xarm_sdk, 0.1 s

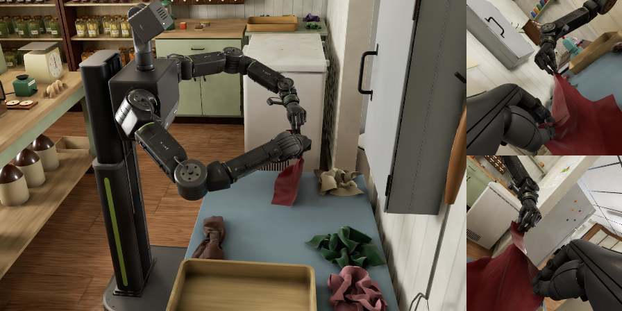R 588 -105 952, 15 43 -89, 31 84 45, 0, tips 12 33 105, 19 38 104, 7 42 106, -8 36 47, -18 35 42. L 576 113 935, 14 -43 -89, -28 84 -46, 0, tips 13 -34 103, 19 -45 105, 5 -46 103, -9 -36 47, -18 -35 43. Base. Camera 561 -1469 1675, -13 87 -47, 99 13 -3
right.set_servo_cartesian([587.6, -104.9, 952.0, 153.1, -0.2, 159.9])
right.set_gripper_position(0)
right.move_thumb(11.8, 33.3, 105.4)
right.move_index(18.8, 37.6, 104.0)
right.move_middle(6.5, 42.3, 105.7)
right.move_ring(-8.4, 35.8, 46.9)
right.move_little(-18.2, 35.1, 42.3)
left.set_servo_cartesian([575.7, 113.1, 934.6, -152.9, -0.2, -161.6])
left.set_gripper_position(0)
left.move_thumb(13.1, -34.3, 102.5)
left.move_index(19.2, -45.1, 104.6)
left.move_middle(5.4, -45.8, 103.5)
left.move_ring(-8.6, -36.2, 47.2)
left.move_little(-18.4, -35.1, 42.9)
base.move(0.0, 0.0, 0.0)

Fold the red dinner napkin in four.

right.set_servo_cartesian([615.8, -102.2, 926.9, 155.2, 0.0, 158.9])
right.move_thumb(14.3, 48.5, 99.5)
right.move_index(17.7, 34.0, 102.4)
right.move_middle(4.9, 35.1, 102.1)
right.move_ring(-8.9, 35.2, 47.4)
right.move_little(-17.7, 34.3, 43.0)
left.set_servo_cartesian([602.9, 114.9, 911.1, -155.0, -0.1, -161.0])
left.move_thumb(14.1, -40.2, 100.5)
left.move_index(18.5, -41.1, 103.1)
left.move_middle(5.2, -43.9, 102.5)
left.move_ring(-8.7, -36.5, 47.1)
left.move_little(-18.1, -35.1, 42.9)
base.move(0.1, 0.0, 0.0)
